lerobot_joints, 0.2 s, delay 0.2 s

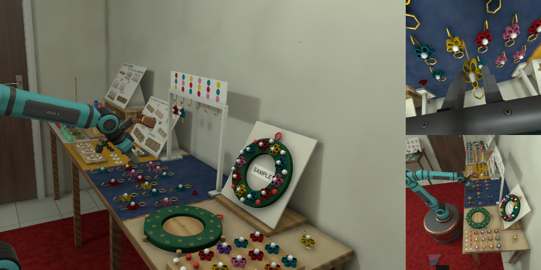R joints -6 -19 125 10 39 -5, 577 80 129, 56 17 -81, -13 98 11, 26. Base. Camera 91 -1139 601, 54 80 -26, 84 -54 6
{"j1.pos": -6.1, "j2.pos": -18.6, "j3.pos": 125.0, "j4.pos": 10.0, "j5.pos": 38.5, "j6.pos": -5.2, "grip.pos": 23, "forward.pos": 0.0, "left.pos": 0.0, "turn_left.pos": 0.0}

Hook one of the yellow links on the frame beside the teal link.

{"j1.pos": -6.6, "j2.pos": -16.6, "j3.pos": 122.3, "j4.pos": 17.1, "j5.pos": 20.0, "j6.pos": -12.9, "grip.pos": 20, "forward.pos": 0.2, "left.pos": -0.1, "turn_left.pos": 0.0}
